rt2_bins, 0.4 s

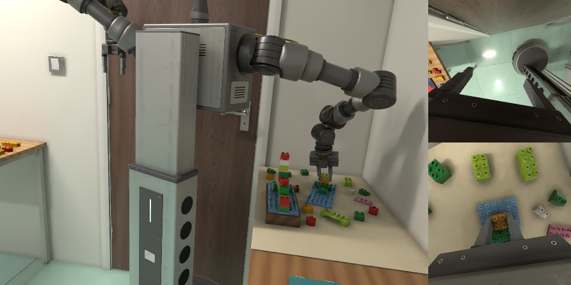R 462 -396 45, 30 -9 -95, 15 -98 15, 30. L 140 545 426, 0 0 -100, 0 -100 0, 110. Base. Camera -896 -687 496, 82 52 -24, 55 -84 6

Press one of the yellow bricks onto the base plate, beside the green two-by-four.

0 128 128 120 128 128 128 255 128 128 128 128 128 128 0 128 128 128
